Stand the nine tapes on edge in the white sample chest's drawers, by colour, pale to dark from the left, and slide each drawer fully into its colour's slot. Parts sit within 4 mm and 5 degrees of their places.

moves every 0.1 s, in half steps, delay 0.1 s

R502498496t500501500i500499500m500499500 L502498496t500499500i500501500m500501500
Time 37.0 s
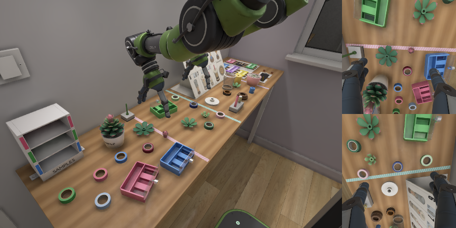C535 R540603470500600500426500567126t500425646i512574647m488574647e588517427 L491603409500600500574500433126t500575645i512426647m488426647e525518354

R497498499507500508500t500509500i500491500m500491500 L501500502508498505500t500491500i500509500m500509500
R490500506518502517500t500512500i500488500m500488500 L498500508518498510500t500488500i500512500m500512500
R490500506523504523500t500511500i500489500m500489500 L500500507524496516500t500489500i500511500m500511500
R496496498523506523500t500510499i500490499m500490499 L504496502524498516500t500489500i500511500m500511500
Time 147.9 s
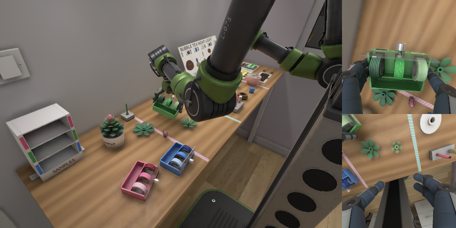C535 R562594429510599494579496561062t500460645i512539647m488539647e639554394 L505620439488596525587522455112t500564647i512435647m488435647e529559353

L497506511503546514500
L494504510500546513500
L494506510499546514500
L492506511498546513500
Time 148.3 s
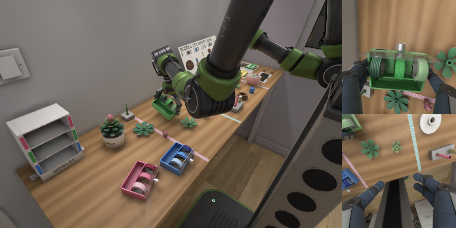C535 R562594429509599494579496561062t500460645i512539647m488539647e639554394 L505621441488595529572528437112t500564647i512435647m488435647e529559355

L492506511498546513500
L491506512495546512500
L491506512495546512500
L491506512495546512500
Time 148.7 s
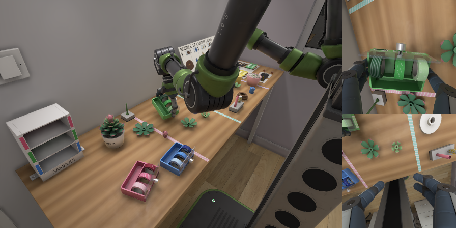C535 R562594429509599494579496561062t500460645i512539647m488539647e639554394 L503622443489595530550532420112t500564647i512435647m488435647e528558359

L490506510494546510500
L488506511492546511500
L486506512490546510500
L486506512487544509500
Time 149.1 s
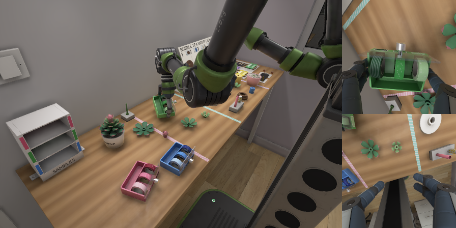C535 R562594429509599494579496561062t500460645i512539647m488539647e639554394 L501624445491595530525531408112t500564647i512435647m488435647e528556363

L484506513485544506500
L483506511481544503500
L483506511479542502500
L483506511476542502500
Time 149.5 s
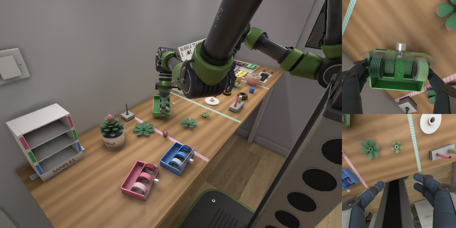C535 R562594429509599494579496561062t500460645i512539647m488539647e639554394 L498626448495597522495522402112t500564647i512435647m488435647e526552372

L483506511476540502500
L483508511477540499500t500466502m500532503
L484508509479542500500
L484508509482544501500
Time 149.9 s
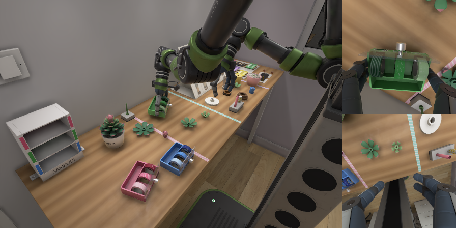C535 R562594429509599494579496561062t500460645i512539647m488539647e639554394 L496627449498599510475509404112t500564647i512435647m488435647e524547380

L485508506487546500500
L488508504491546500500
L492510502496544500500
L494508501498538501500
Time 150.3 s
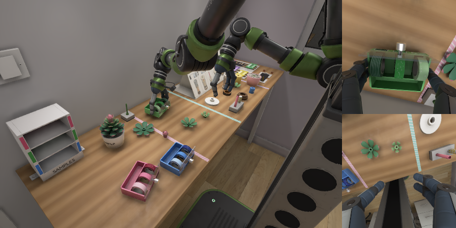C535 R562594429509599494579496561062t500460645i512539647m488539647e639554394 L493629451500600501448501415112t500564647i512435647m488435647e523542387

L497508499498532501500
L497508499500524500500
L499508498500518500500
L499510498500512500500
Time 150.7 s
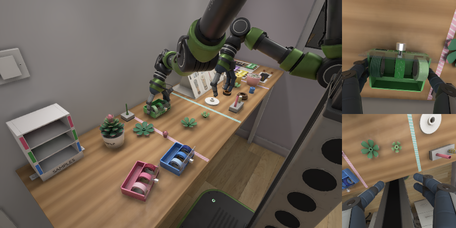C535 R562594429509599494579496561062t500460645i512539647m488539647e639554394 L492631451500600500434500425112t500564647i512435647m488435647e524543387

L499510498501506502500
L499508498
hold
hold
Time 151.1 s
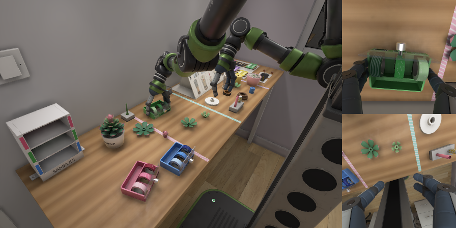C535 R562594429509599494579496561062t500460645i512539647m488539647e639554394 L492633451500600500430500428112t500564647i512435647m488435647e524543387

hold
L501500497t500475502i500524503m500524503
Lt500492502i500508502m500508502
L501500497500500500500t500501500i500499500m500499500
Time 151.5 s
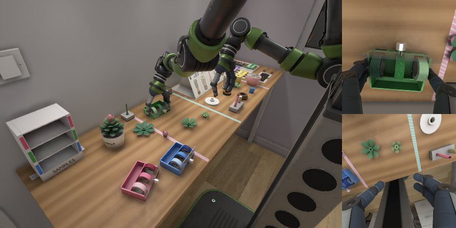C535 R562594429509599494579496561062t500460645i512539647m488539647e639554394 L492633451500600500430500428113t500565646i512435647m488435647e524543387

Lt500502500i500498500m500498500
Lt500502500i500497500m500497500
L501496497t500503501i500496501m500496501
L502486499t500507500i500495500m500495500
L502474499
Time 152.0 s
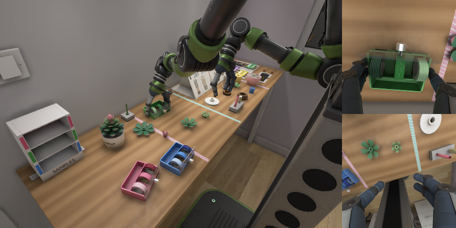C535 R562594429509599494579496561062t500460645i512539647m488539647e639554394 L492633451500600500430500428125t500570647i512428647m488428647e524543386

L501464497
L500458496t500502499
L500452496
L501446497i500499499m500499499
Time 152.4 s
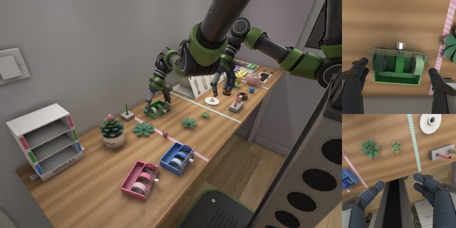C535 R562594429509599494579496561062t500460645i512539647m488539647e639554394 L492627451500600500430500428126t500574646i512427647m488427647e525545384

L501446497
L501452497
L501466497i500499500
hold
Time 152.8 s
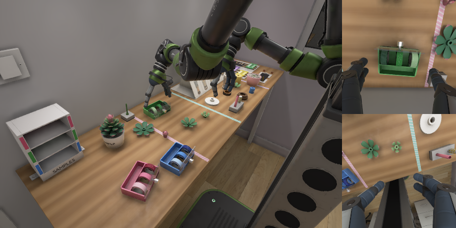C535 R562594429509599494579496561062t500460645i512539647m488539647e639554394 L492619451500600500430500428126t500575645i512426646m488426646e525547381

hold
hold
hold
L500498484
L501498463501498502500
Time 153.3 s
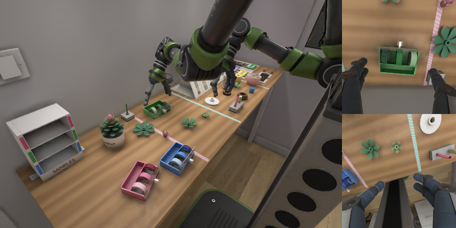C535 R562594429509599494579496561062t500460645i512539647m488539647e639554394 L492618451500600500430500428126t500575645i512426647m488426646e526547381

L500500432504496503500
L500498407505494504500
L501498384505492504500
L503498371504490507500
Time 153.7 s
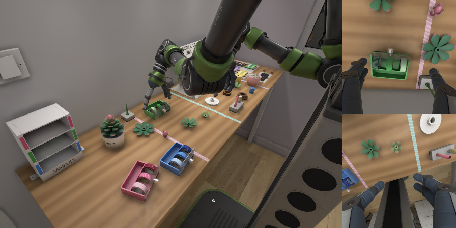C535 R562594429509599494579496561062t500460645i512539647m488539647e639554394 L492617437498600502432500426126t500575645i512426647m488426646e528555366

L501500363504490507500
L500500361504490507500
L501498363506490506500
L503498362506490506500
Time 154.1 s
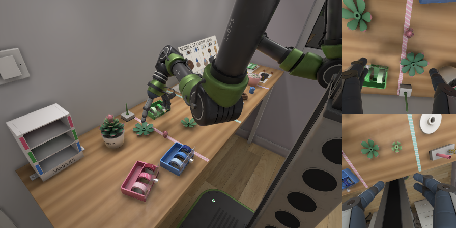C535 R562594429509599494579496561062t500460645i512539647m488539647e639554394 L492617418494600505436500423126t500575645i512426647m488426646e532561349

L503498362504490507500
L502498360504490507500
L501498363504490507500
L501498363504490507500
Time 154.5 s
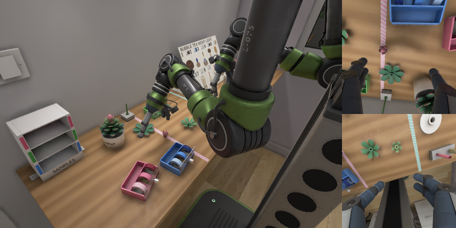C535 R562594429509599494579496561062t500460645i512539647m488539647e639555394 L492617392490599508441500419126t500575645i512426647m488426646e542562322

L501500372504492507500
L502500383504492507500
L502500408503494505500
L502498433
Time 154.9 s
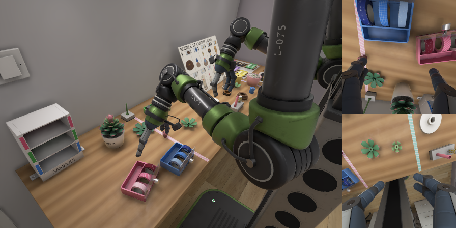C535 R562593429509599494579496561062t500460645i512539647m488539647e639554394 L492617373486599510445500417126t500575645i512426647m488426646e550559309

L502498462501498502500
hold
L500500496
hold
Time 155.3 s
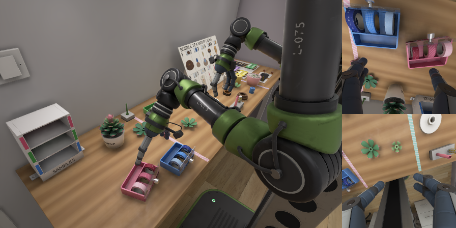C535 R562593429509599494579496561062t500460645i512539647m488539647e639554394 L492617367485598510446501416126t500575645i512426647m488426646e555557303

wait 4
R498500501 L500502500
hold
hold
hold
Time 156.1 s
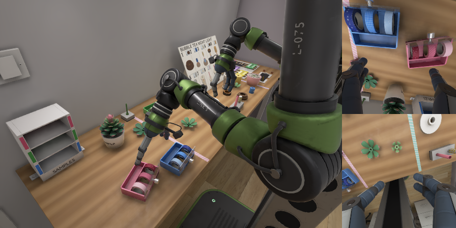C535 R562594429509599494579496561062t500460645i512539647m488539647e639555394 L492617367485598510446500416126t500575645i512426647m488426646e555557303

hold
R502498499 B497497500
B488489500
B476479500
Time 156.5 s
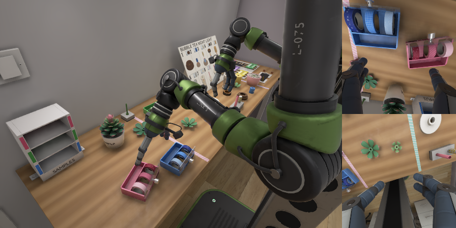C535 R563594429510599494579496561062t500460645i512539647m488539647e641555394 L493618367486598510446501416126t500575645i512426647m488426646e558557303

B466470500
B462465500
B462466500
B469472500
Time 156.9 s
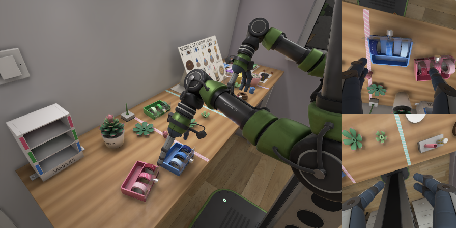C535 R586593430509599494579497561062t500460645i512539647m488539647e662554395 L516617368485598510446500416126t500575645i512426647m488426646e578557304

B480482500
B492493500
hold
hold
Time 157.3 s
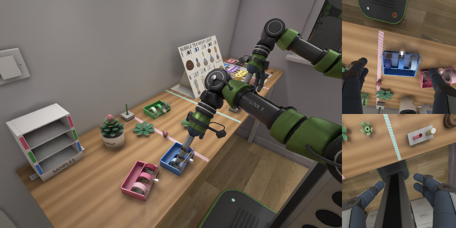C535 R592593431509599494579496561062t500460645i512539647m488539647e669555396 L523617368485598510446500416126t500575645i512426647m488426646e586557305

hold
hold
hold
hold
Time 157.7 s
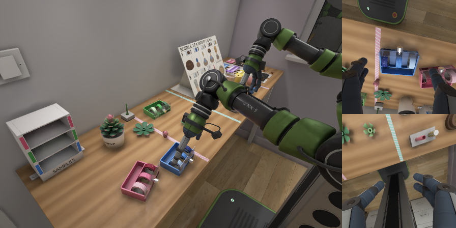C535 R592593430510599494579496561062t500460645i512539647m488539647e669555395 L522617368485598510446501416126t500575645i512426647m488426646e585557304

R500500500
hold
hold
hold
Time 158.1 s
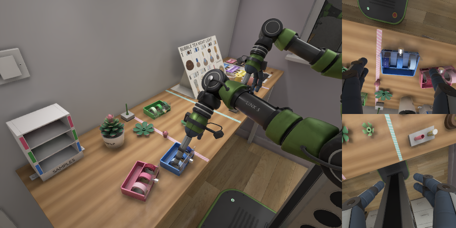C535 R592593430509599494579496561062t500460645i512539647m488539647e669555395 L522617368485598510446500416126t500575645i512426647m488426646e585557304

hold
L502500499
L502510499
L502524499
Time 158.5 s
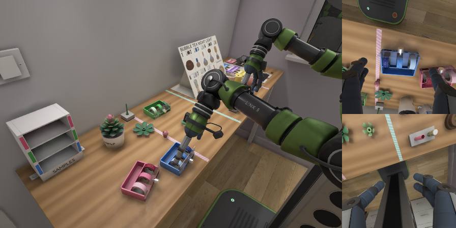C535 R592593430509599494579496561062t500460645i512539647m488539647e669555395 L522617368485598510446500416126t500575645i512426647m488426646e585557304

L502538499
L500546500
L500548500
L500546500
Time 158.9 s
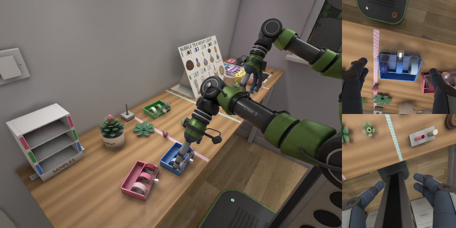C535 R592593430509599494579496561062t500460645i512539647m488539647e669555395 L522624368485598510446500416126t500575645i512426647m488426646e585557305

L502540499
L502534499t500495500i500505500m500505500
L502528499t500488500i500512500m500513500
L500522500t500491500i500512500
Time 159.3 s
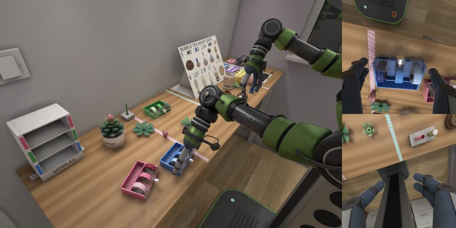C535 R592593430509599494579496561062t500460645i512539647m488539647e669555395 L522630368485598510446500416126t500572646i512429647m488429647e584557306

L500514500t500498501i500500501m500500501
Lt500487505i500507504m500508504
Lt500472506i500518506m500519506
Lt500465504i500526505m500527505
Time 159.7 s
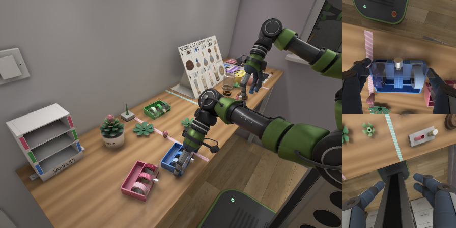C535 R592593430509599494579496561062t500460645i512539647m488539647e669555395 L522633368485598510446500416113t500564648i512434649m488434648e584557306

Li500526504m500528504
L502500499t500467501i500526502m500532503
L500488500i500521501m500535502
L500470500i500518501
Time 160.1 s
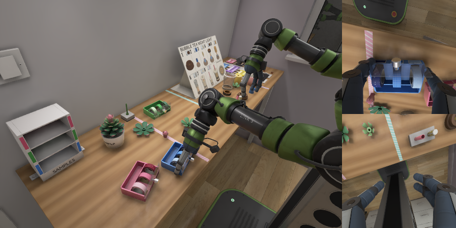C535 R592593430509599494579496561062t500460645i512539647m488539647e669555395 L522632368485598510446500416107t500561648i512441650m488432648e584557306

L494450501
L484438500i500515501m500537503
L461430496
L436428496
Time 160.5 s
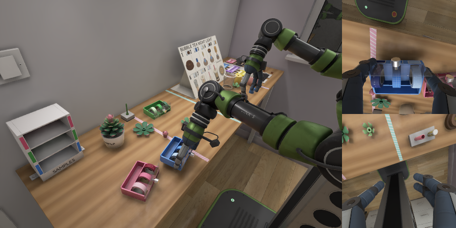C535 R592593430509599494579496561062t500460645i512539647m488539647e669555395 L520623368486598510446501416105t500560648i512443650m488432647e585557307

L411436491499502503500
L394450489499506503500
L384468483498508501500
L380480481498508501500
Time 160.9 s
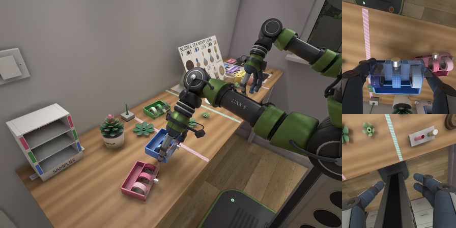C535 R592593430509599494579496561062t500460645i512539647m488539647e669555395 L503614366486598510444500417105t500560648i512443650m488432647e585560317

L379492474499508503500i500514501m500538503
L380498472501508502500
L383504468501510502500
L383510465501510502500
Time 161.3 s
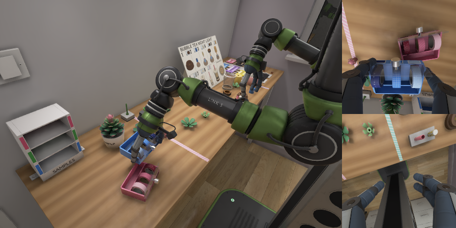C535 R592593430509599494579496561062t500460645i512539647m488539647e669555395 L483614362487598511440501420105t500560648i512443650m488432647e576562328

L385514460499510503500
L386518457499508503500
L388520454499508503500m500539503
L391522450501508502500
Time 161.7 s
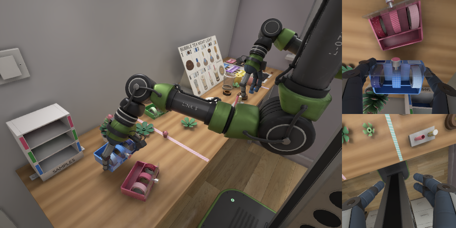C535 R592593430509599494579496561062t500460645i512539647m488539647e669555395 L463617355487598512435500424105t500560648i512443650m488432647e564562334

L394524446500510500500
L394524448500510500500
L397524453
L404522461499504503500
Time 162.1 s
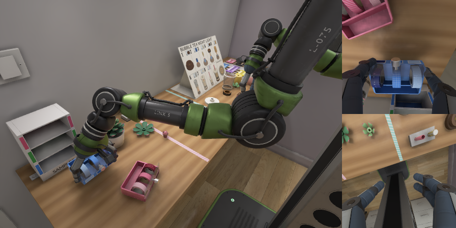C535 R592593430510599494579496561062t500460645i512539647m488539647e669555395 L445622347488598513431501427105t500560648i512443650m488432647e548560336

L422516478
L444508494t500470501m500540503
L470502503
L486498503
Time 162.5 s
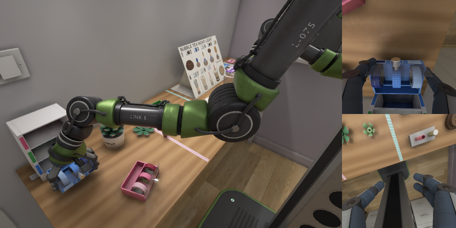C535 R591593430510599494579496561062t500460645i512539647m488539647e669555395 L434624344488598512431500428105t500560648i512443650m488432647e539558337

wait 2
L503496501
hold
Li500513501m500541503
hold
L504494500
hold
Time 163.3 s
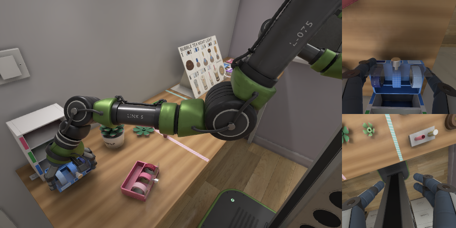C535 R591593430510599494579496561062t500460645i512539647m488539647e669555395 L433624344487598512431500428106t500560648i512443650m488432647e537557337

hold
hold
L494498506499502498500
L486498512497502495500m500542503
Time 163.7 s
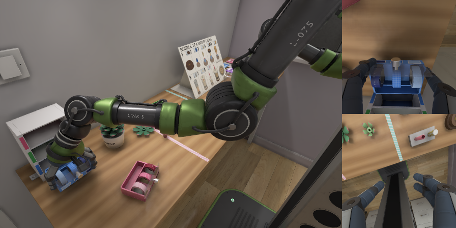C535 R592593430510599494579496561062t500460645i512539647m488539647e669555395 L433624344487598512431500428106t500560648i512443650m488432647e537557337

L478498519495502496500
L475498521495502496500
L476498522
L476496522
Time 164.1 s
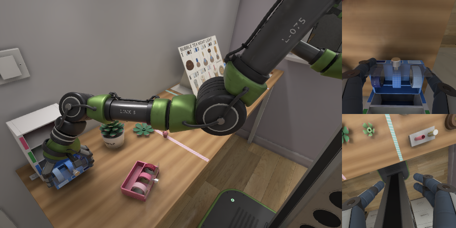C535 R591593430510599494579496561062t500460645i512539647m488539647e669555395 L429624348490599510430500429106t500560648i512443650m488432647e531554339

L474496523
L470498525
L468498529
L466498530t500471501m500543503
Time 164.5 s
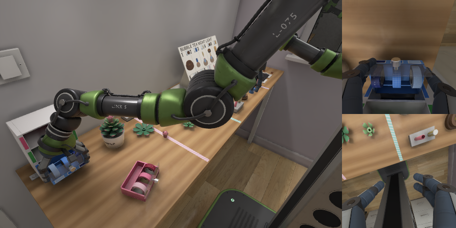C535 R592593430510599494579496561062t500460645i512539647m488539647e669555395 L425625351491599510430500429106t500560648i512443650m488432647e526552341

L470498528
L474498523
L480498518
L487496514
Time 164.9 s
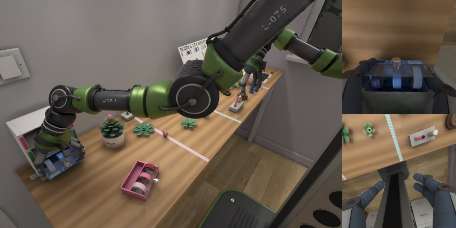C535 R591593430510599494579496561062t500460645i512539647m488539647e669555395 L419625356491599510430500429106t500561648i512444650m488433647e518547344

L493496508
hold
hold
hold
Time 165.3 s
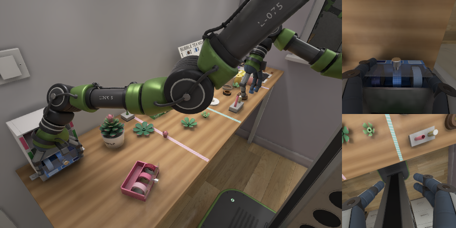C535 R591593430510599494579496561062t500460645i512539647m488539647e669555395 L418625357491599510430500429106t500561648i512444650m488433647e516546345

L503498501t500477502i500508501m500532504
L503498501501500502500t500492501i500503500m500511502
Lt500501500i500499500m500499500
L502496499t500502500i500498500m500498500
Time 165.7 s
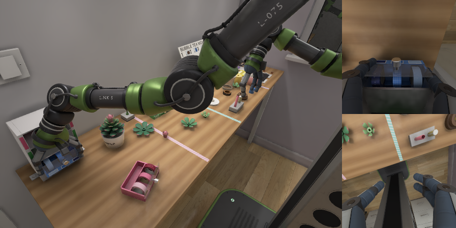C535 R592593430510599494579496561062t500460645i512539647m488539647e669555395 L418625357490599510430500429108t500562647i512443650m488431647e516546345

L504482498t500503501i500497501m500497501
L506470494t500504501i500496501
L517458489t500509499i500488499m500498500
L527460479t500510498i500488498
